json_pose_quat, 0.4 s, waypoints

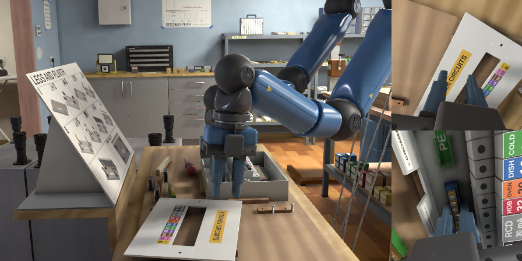R 538 171 37, 0 0 -100, -100 0 0, 12. L 553 491 127, 8 4 -100, 99 11 8, 29. Base. Camera 645 1302 414, -4 -98 -20, -100 5 -1
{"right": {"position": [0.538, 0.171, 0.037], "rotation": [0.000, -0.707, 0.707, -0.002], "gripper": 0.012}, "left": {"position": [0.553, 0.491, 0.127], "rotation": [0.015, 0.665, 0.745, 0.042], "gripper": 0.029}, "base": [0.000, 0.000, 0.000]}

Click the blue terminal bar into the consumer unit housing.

{"right": {"position": [0.537, 0.171, 0.020], "rotation": [-0.001, -0.707, 0.707, -0.004], "gripper": 0.000}, "left": {"position": [0.554, 0.491, 0.126]}}
